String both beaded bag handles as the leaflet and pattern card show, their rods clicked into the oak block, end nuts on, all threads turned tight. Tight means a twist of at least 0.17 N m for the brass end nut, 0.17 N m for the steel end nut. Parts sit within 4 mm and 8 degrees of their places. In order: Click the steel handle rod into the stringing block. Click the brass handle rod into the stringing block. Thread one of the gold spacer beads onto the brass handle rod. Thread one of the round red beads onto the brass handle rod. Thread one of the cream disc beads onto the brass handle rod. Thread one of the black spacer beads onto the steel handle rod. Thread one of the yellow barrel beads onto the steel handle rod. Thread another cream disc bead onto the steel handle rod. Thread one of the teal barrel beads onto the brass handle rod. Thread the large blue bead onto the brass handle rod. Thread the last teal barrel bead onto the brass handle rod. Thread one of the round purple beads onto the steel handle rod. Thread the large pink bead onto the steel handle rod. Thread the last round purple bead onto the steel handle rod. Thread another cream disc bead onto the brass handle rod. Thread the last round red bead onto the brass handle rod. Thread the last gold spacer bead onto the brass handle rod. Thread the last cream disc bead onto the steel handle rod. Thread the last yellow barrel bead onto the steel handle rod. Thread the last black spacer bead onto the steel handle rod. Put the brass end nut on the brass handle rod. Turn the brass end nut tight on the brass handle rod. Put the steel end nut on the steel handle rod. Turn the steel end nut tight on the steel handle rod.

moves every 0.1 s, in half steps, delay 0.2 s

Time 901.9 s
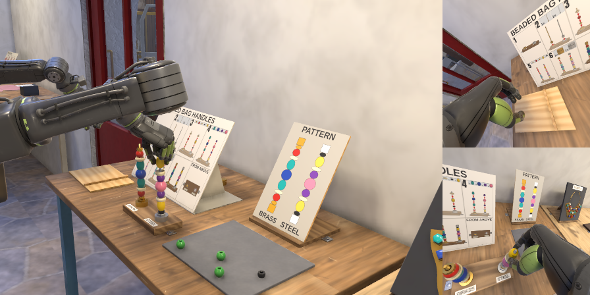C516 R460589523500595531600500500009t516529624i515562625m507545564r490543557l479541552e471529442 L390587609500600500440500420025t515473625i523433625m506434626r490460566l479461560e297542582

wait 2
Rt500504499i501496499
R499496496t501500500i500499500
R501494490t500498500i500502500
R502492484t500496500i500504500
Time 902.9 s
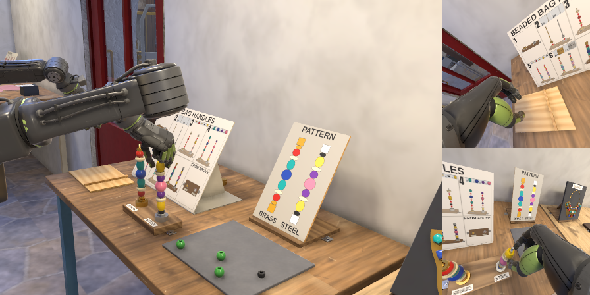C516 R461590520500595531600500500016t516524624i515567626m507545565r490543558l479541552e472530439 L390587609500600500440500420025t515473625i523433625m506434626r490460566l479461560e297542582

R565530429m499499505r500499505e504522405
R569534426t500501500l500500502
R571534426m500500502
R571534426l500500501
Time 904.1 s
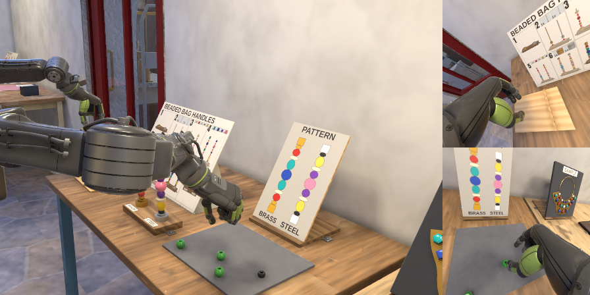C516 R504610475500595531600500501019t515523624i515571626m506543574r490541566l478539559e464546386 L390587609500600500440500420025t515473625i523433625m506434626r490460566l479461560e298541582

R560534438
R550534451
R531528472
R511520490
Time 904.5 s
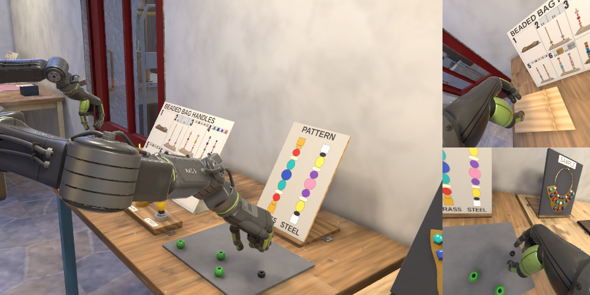C516 R519618460500595531600500501019t515523624i515571626m506543574r490541566l478539559e460548380 L390587609500600500440500420025t515473625i523433625m506434626r490460566l479461560e298541582

R502508498
hold
hold
hold
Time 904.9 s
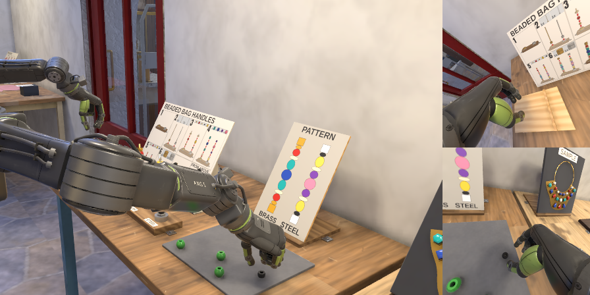C516 R524623456500595531600500501019t515523624i515571626m506543574r490541566l478539559e460549380 L390587609500600500440500420025t515473625i523433625m506434626r490460566l479461560e298541582

hold
R498496502
R496496503
hold
R498496500
hold
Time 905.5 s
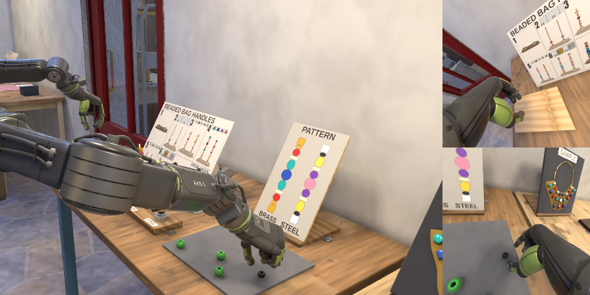C516 R524623456500595531600500501019t515523624i515571626m506543574r490541566l478539559e461549381 L390587609500600500440500420025t515473625i523433625m506434626r490460566l479461560e298541582

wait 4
R498504502t500503499i500497499
R501510508t500507499i500492499m500500497r500500498l501500498
R502520512t500502500i500498500m500501500r500499500l501500500
R502528514t500505499i500495499m500500498r500500499l500500499
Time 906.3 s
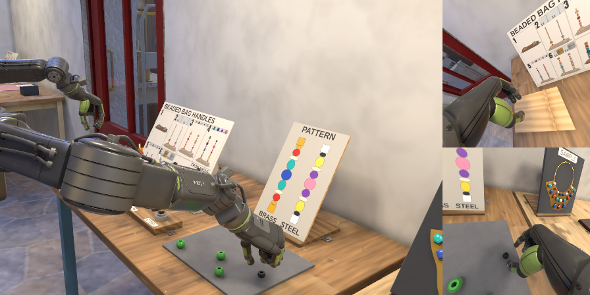C516 R524623457500595531600500500019t516523624i515570625m506543574r490541566l478539559e461549381 L390587609500600500440500420025t515473625i523433625m506434626r490460566l479461560e298541582

R501530510t499498501i499503501m500500502r500500501l500500501
R499526504
R498516500
R498508500
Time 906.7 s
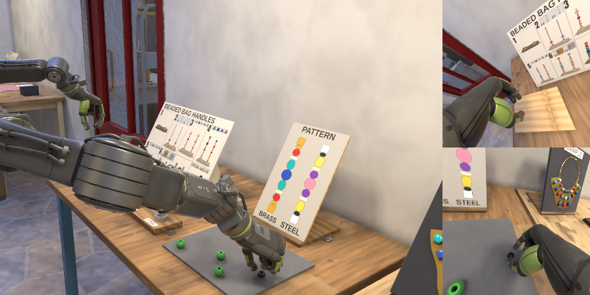C516 R525630460500595531600500501013t515527624i515567625m507543573r490540565l479539559e464551386 L390587609500600500440500420025t515473625i523433625m506434626r490460566l479461560e298541582

hold
hold
Rt500499500i500500499
hold
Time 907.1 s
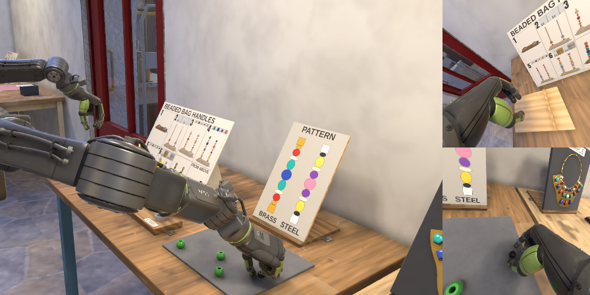C516 R525631460500595531600500500016t515525625i515569626m507543574r490540566l479539559e464551386 L390587609500600500440500420025t515473625i523433625m506434626r490460566l479461560e298541582

Rt500506500i500494500
R498498498t500505500i500496500
Rt500506500i500495500
R500500500t500506500i501495500
R500504500t500505500
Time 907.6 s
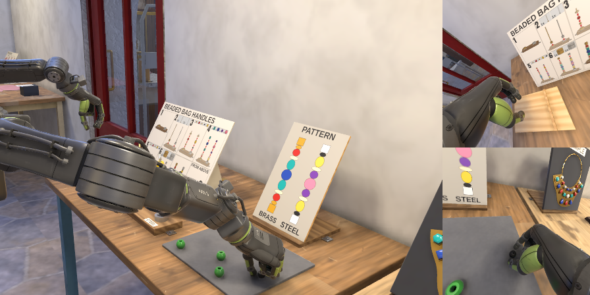C516 R524631460500595531600500501010t515529625i515565625m507543574r490540566l479539559e464551386 L390587609500600500440500420025t515473625i523433625m506434626r490460566l479461560e298541582

Rt500506499i501495500
Rt500507499i500495500
R500504498t500503499i500499499
Rt500506498i500496498m500500498r500500499l500500499
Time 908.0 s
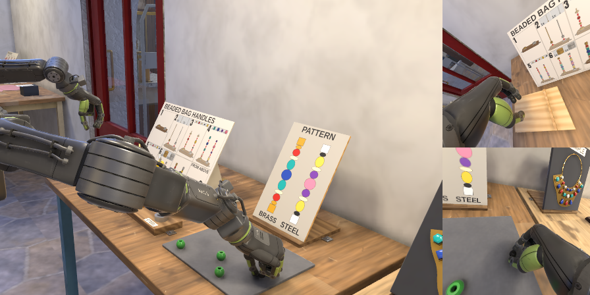C516 R524631460500595531600500501005t515532625i516560626m507543574r490540566l479539559e464551386 L389587609500600500440500420025t515473625i523433625m506434626r490460566l479461560e298541582

Rm500500497r500500497l500500498
Rm500500497l500500497
Rt500506499m500500497r500500497
hold
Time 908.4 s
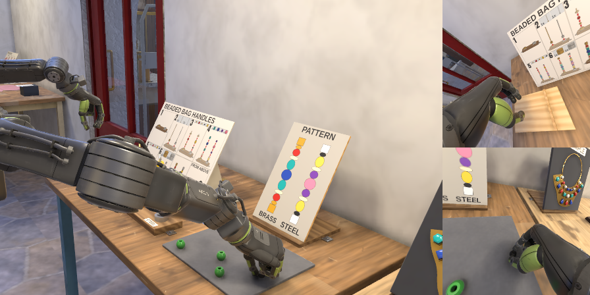C516 R524631460500595531600500501004t515532624i516560625m507543572r490540564l479539558e464551386 L390587609500600500440500420025t515473625i523433625m506434626r490460566l479461560e298541582

R500502498
R500498498m500500499
R500492498t500505499
R500484498
R498478498t500504499i501497500
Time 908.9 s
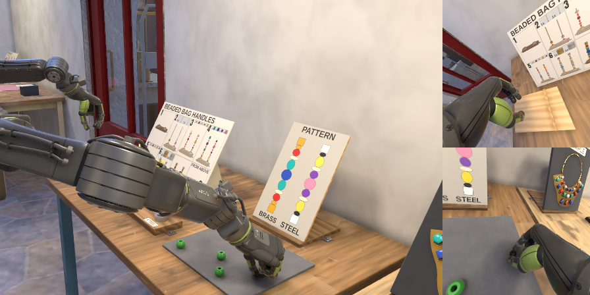C516 R524631460500595531600500501004t515533625i516560625m507544570r490540562l479539556e464551386 L390587609500600500440500420025t515473625i523433625m506434626r490460566l479461560e298541582

R498484498
R498492500m500500501r500501501
Ri500496499
hold
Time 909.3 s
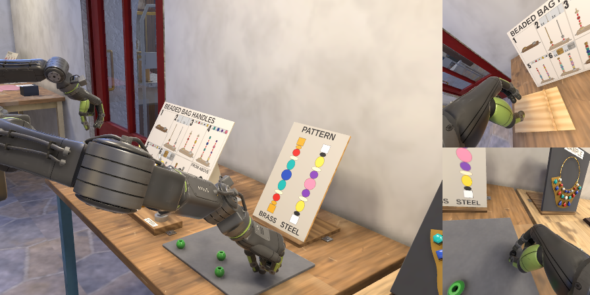C516 R524629460500595531600500500004t515533625i516560626m507544569r490540562l479539556e463550385 L390587609500600500440500420025t515473625i523433625m506434626r490460566l479461560e298541582

hold
R498490500
R496478503
R485464510
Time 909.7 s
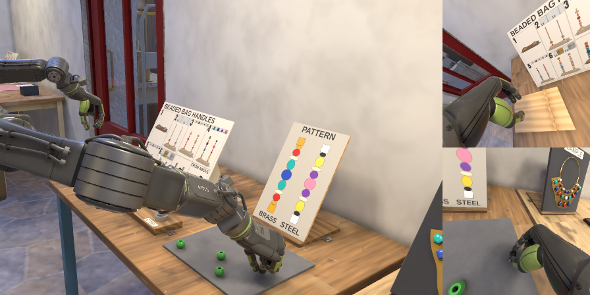C516 R524628460500595531600500500004t515533625i516560626m507544570r491541563l479539556e463550385 L390587609500600500440500420025t515473625i523433625m506434626r490460566l479461560e298541582

R469454524
R451448541
R437446555
R430448562e513484519 Le500502500
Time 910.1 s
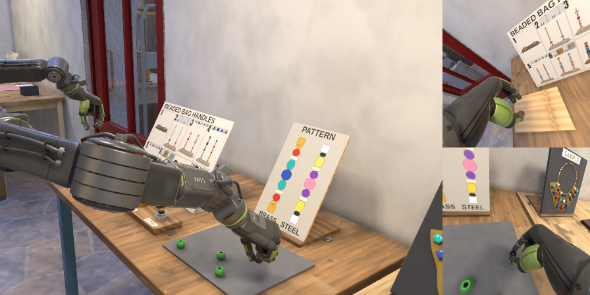C516 R521622462500595531600500500004t515533625i516560626m507544570r490541563l479539556e462549383 L390587609500600500440500420025t515473625i523433625m506434626r490460566l479461560e298541582

R428448564
R430448562t500503499
R429448560
R427448560
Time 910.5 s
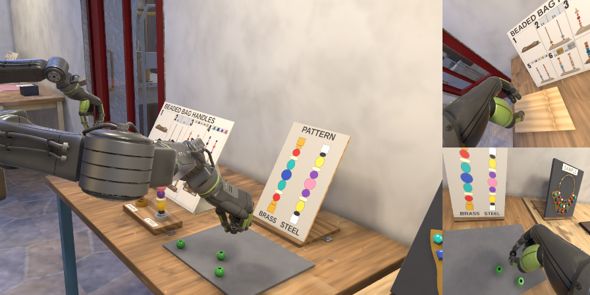C516 R507610475501595531600499500004t515533625i516560626m507544570r490541563l479539556e465546387 L390587609500600500440500420025t515473625i523433625m506434626r490460566l479461560e298541582

R429448560e523474555
R430448562e523470570
R430448562e522470572
R428448562e517466582
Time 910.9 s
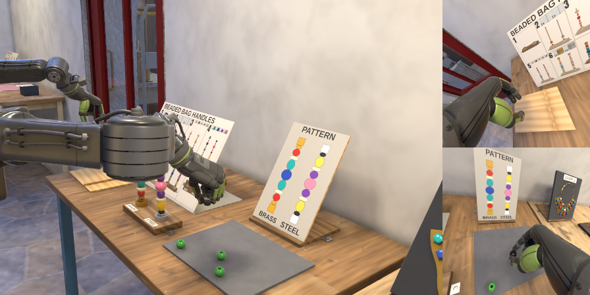C516 R491599489500595531600499500004t515533625i516560626m507544570r490541563l479539556e470543397 L390587609500600500440500420025t515473625i523433625m506434626r490460566l479461560e298541582

R429448560e511462585
R430446562e506462590
R431448562e501462587
R439456557e495466583
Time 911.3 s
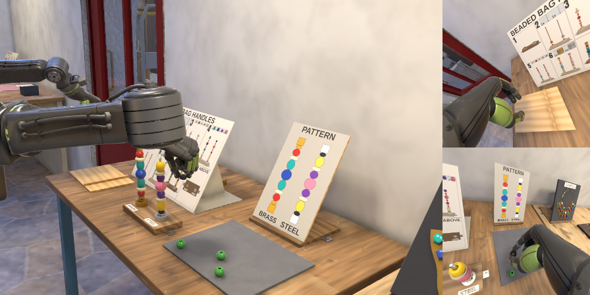C516 R475588503500595531600500500004t515533625i516560626m507544570r490541563l479539556e473535415 L390587609500600500440500420025t515473625i523433625m506434626r490460566l479461560e298541582

R452468551e491474572
R471482536
R488492520
R497496506
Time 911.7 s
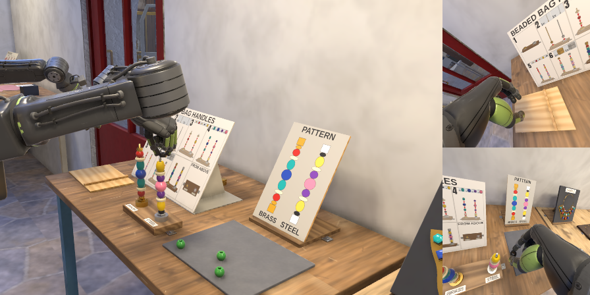C516 R461578517500595531600500500004t515533625i516560626m507544570r490541563l479539556e472527435 L390587609500600500440500420025t515473625i523433625m506434626r490460566l479461560e298541582

R500498500
hold
hold
hold
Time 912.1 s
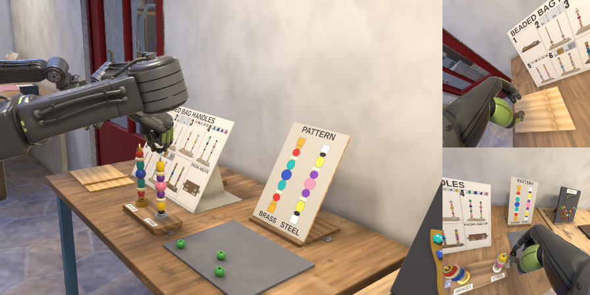C516 R460578519500595531600500500004t515533625i516560626m507544570r490541563l479539556e472527437 L390587609500600500440500420025t515473625i523433625m506434626r490460566l479461560e298541582

hold
R501500496
R501500494
hold
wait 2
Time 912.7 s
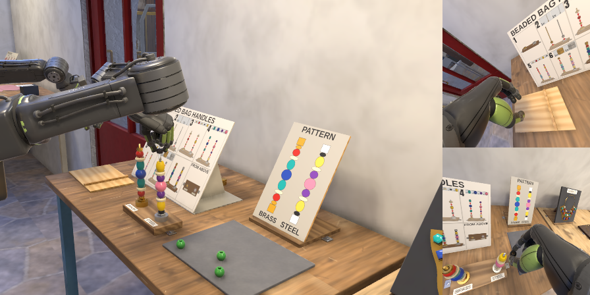C516 R460578519500595531600500500004t515533625i516560626m507544570r490541563l479539556e472527436 L390587609500600500440500420025t515473625i523433625m506434626r490460566l479461560e297541582

R499498508
R498498516
R496500519
R498502514
R499504508
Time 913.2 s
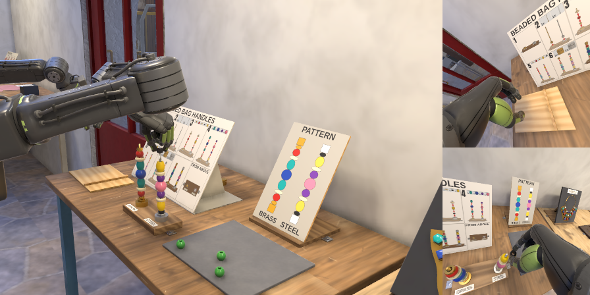C516 R460578521500595531600500500004t515533625i516560626m507544570r490541563l479539556e471527438 L390587609500600500440500420025t515473625i523433625m506434626r490460566l479461560e297541582

R500504502
R500506498
R499510496
R499510496
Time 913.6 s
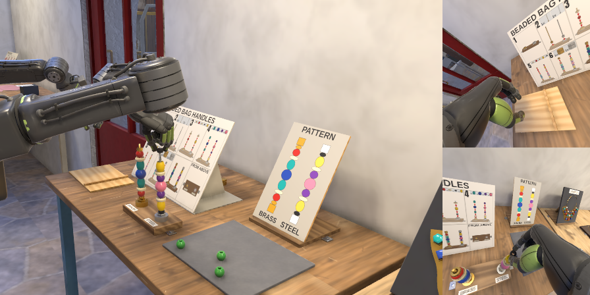C516 R460579523500595531600500500004t515533625i516560626m507544570r490541563l479539556e471528441 L390587609500600500440500420025t515473625i523433625m506434626r490460566l479461560e297541582

R500508498
R500504498
hold
hold
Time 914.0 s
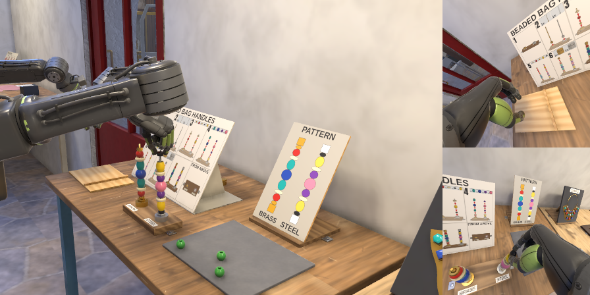C516 R460581523500595531600500500004t515533625i516560626m507544570r490541563l479539556e471529441 L390587609500600500440500420025t515473625i523433625m506434626r490460566l479461560e297541582

R499502496
R499504496
R500508498
R500512498
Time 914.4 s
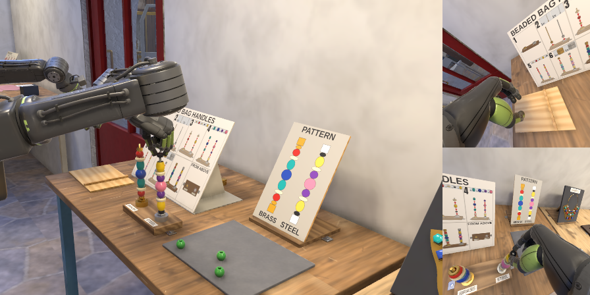C516 R460582523500595531600500500004t515533625i516560626m507544570r490541563l479539556e471529441 L390587609500600500440500420025t515473625i523433625m506434626r490460566l479461560e297541582

R500510498
R499506496
R499502496
hold
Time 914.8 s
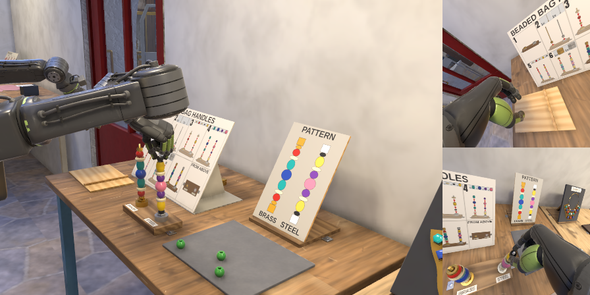C516 R460585523500595531600500500004t515533625i516560626m507544570r490541563l479539556e472531442 L390587609500600500440500420025t515473625i523433625m506434626r490460566l479461560e297541582

hold
Rt500502500i500498500
R499496496t501500500i500499500
R501494492t500498500i500502500
R502492486t500496500i500504500
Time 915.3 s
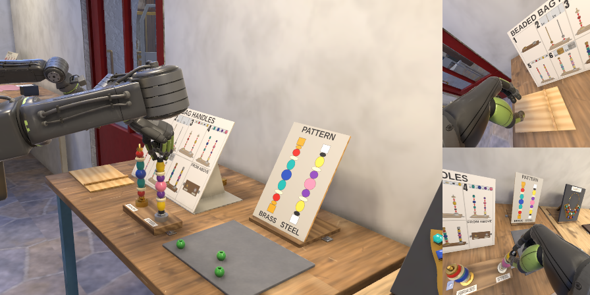C516 R460585523500595531600500500004t515533625i515560626m507544570r490541563l479539556e472531442 L390587609500600500440500420025t515473625i523433625m506434626r490460566l479461560e297541582

R506488473500502502500t500490499i500511499m500500501r500500501l500500501
R518484465501506506500t500491500m500500502r500500502l500500502e505490459
R540488464500510514500
R559498470501516522500t500498500m499500502l500500502
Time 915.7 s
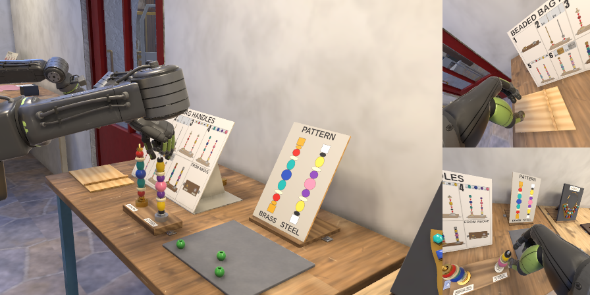C516 R461583520499595531600501499015t515526624i516567626m507544571r491541563l478539557e472531439 L390587609500600500440500420025t515473625i523433625m506434626r490460566l479461560e297541582

R568512483503520526500r500499501
R570524499505522526500m500500502
R566538513508522527500m500500501r500499501l501500501
R560546526508522527500
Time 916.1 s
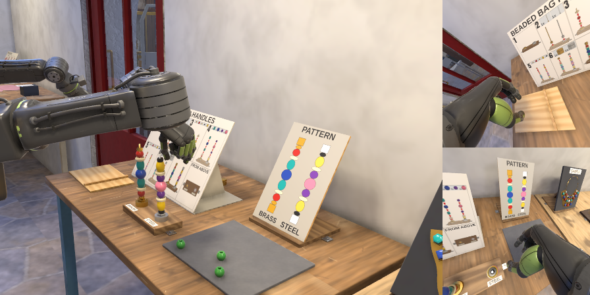C516 R476585515486593534597521484020t515522624i516572625m506544574r491540565l478539559e474534428 L390587609500600500440500420025t515473625i523433625m506434626r490460566l479461560e297541582

R559548531507522525500e503528522
R559548531509522525500e501528526
R560548528511522525500e501536524
R558550529515522522500e500538528
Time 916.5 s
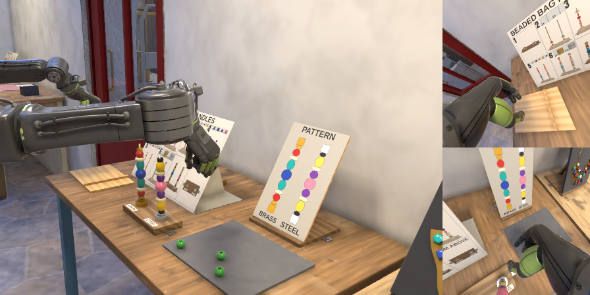C516 R487595521474587542588539473020t515522624i516572625m506544574r491540566l479539560e475539430 L390587609500600500440500420025t515473625i523433625m506434626r490460566l479461560e297541582

R558550529517524520500e498536531
R556550527517524520500
R556544527517522520500
R552544525517520518500
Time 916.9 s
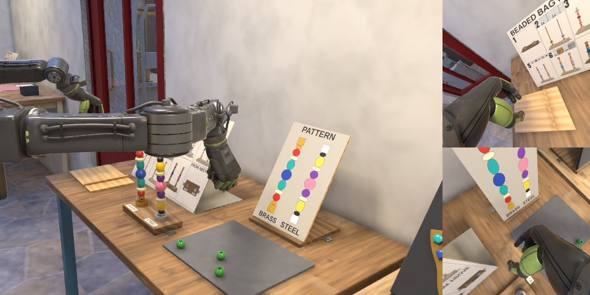C516 R500606529468577555573557464020t515522624i516572625m506544574r491540566l479539560e474547437 L390587609500600500440500420025t515473625i523433625m506434626r490460566l479461560e297541582

R537534519512516515500
R522518511507510509500
R509506505
hold
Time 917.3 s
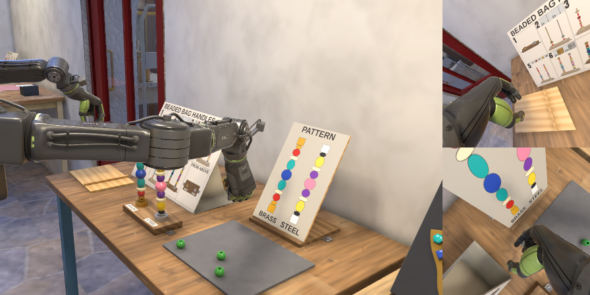C516 R510614535466566567560570461020t515522624i516572625m506544574r491540566l479539560e473556445 L390587609500600500440500420025t515473625i523433625m506434626r490460566l479461560e297541582

hold
hold
hold
hold
hold
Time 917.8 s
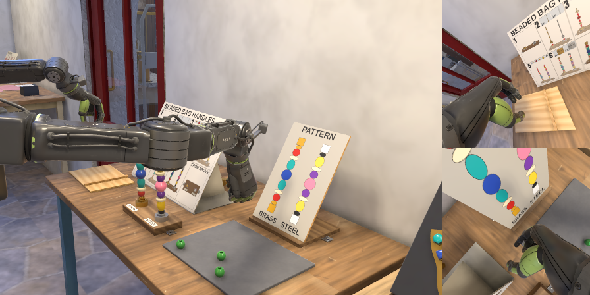C516 R511615535466565568559571461020t515522624i516572625m506544574r491540566l479539560e472557446 L390587609500600500440500420025t515473625i523433625m506434626r490460566l479461560e297541582

R498496498
hold
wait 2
R497486496499490496500
R493470493499478490500
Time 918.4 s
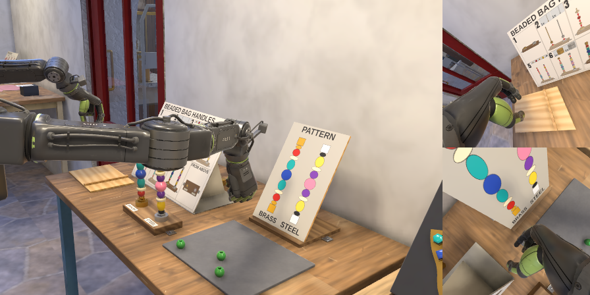C516 R511615535466565568559571461020t515522624i516572625m506544574r491540566l479539560e472557446 L390587609500600500440500420025t515473625i523433625m506434626r490460566l479461560e297541582

R487446490496462482500
R482428486493448475500
R480416485494440471500e507454477
R476412483498436468500e506456469
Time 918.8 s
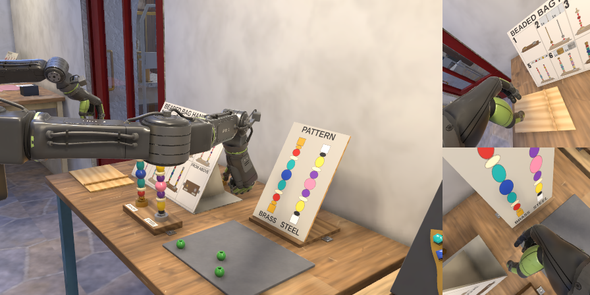C516 R509606534460571558573563474020t515522624i516572625m506544574r491540566l479539560e473554444 L390587609500600500440500420025t515473625i523433625m506434626r490460566l479461560e297541582

R476412483504436467500e505464461
R476412483508436469500e502468457
R475412481512436472500
R475412479517436474500
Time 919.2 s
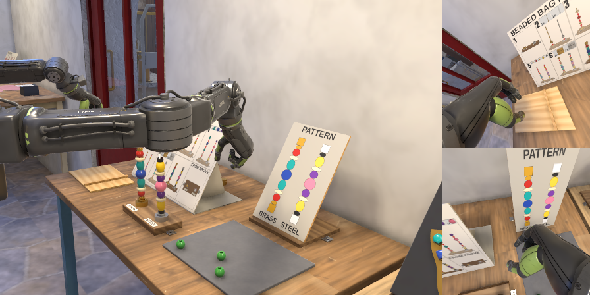C516 R504588529456582537590542514020t515522624i516572625m506544574r491540566l479539560e474544436 L390587609500600500440500420025t515473625i523433625m506434626r490460566l479461560e297541582

R477412479521438477500
R477412481524438481500
R477416481526440484500
R477424481524444487500
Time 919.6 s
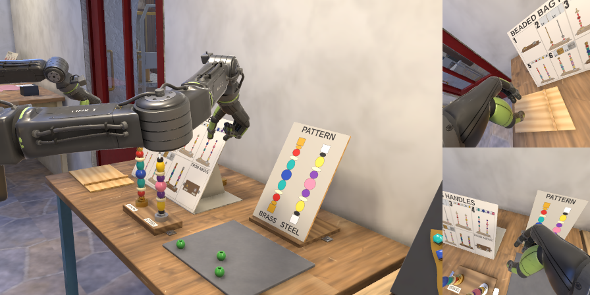C516 R498567524457586527575517565020t515522624i516572625m506544574r491540566l479539560e475540425 L390587609500600500440500420025t515473625i523433625m506434626r490460566l479461560e297541582

R484444484519458491500
R489462491514474496500
R495482495506488499500
R498494498502496500500
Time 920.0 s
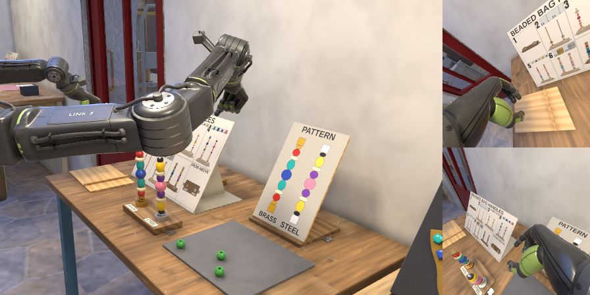C516 R494555521456586526552502585020t515522624i516572625m506544574r491540566l479539560e475541423 L390587609500600500440500420025t515473625i523433625m506434626r490460566l479461560e297541582

hold
R498498498
hold
B505500504
B515499512
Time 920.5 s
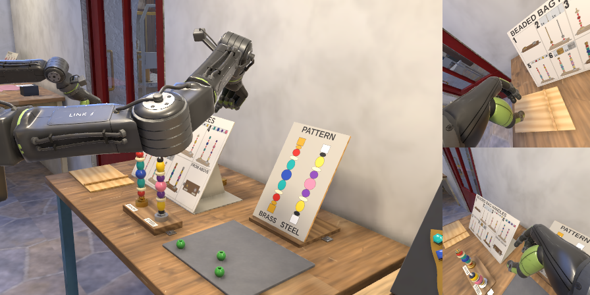C516 R494553521455586526549500587020t515522624i516572625m506544574r491540566l479539560e475541423 L390587609500600500440500420025t515473625i523433625m506434626r490460566l479461560e297542582

B526498521
B535498528
B543498534
B549498539
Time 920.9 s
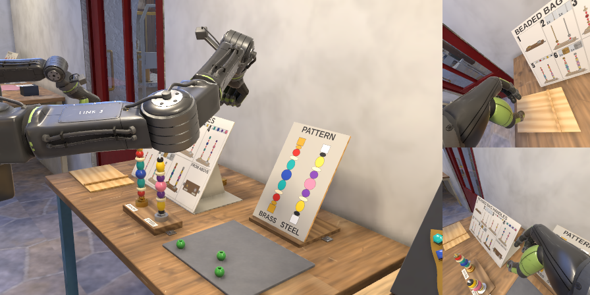C516 R496553529454586524546499589020t515522624i516572625m506544574r491540566l479539560e481541432 L388586613500600500443500418025t515473625i523433625m506434626r490460566l479461560e298542584

B552498542
B553498543
B552498543
B550499541
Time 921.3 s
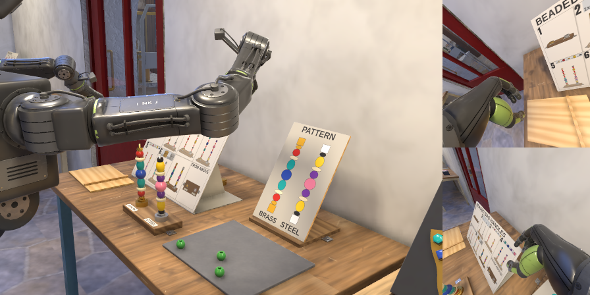C516 R503554560452585518536500593020t515522624i516572625m506544574r491540566l479539560e498541461 L387587631500600500452500412025t515473625i523433625m506434626r490460566l479461560e300542591

B545499537
B539498532
B529498524
B520499516
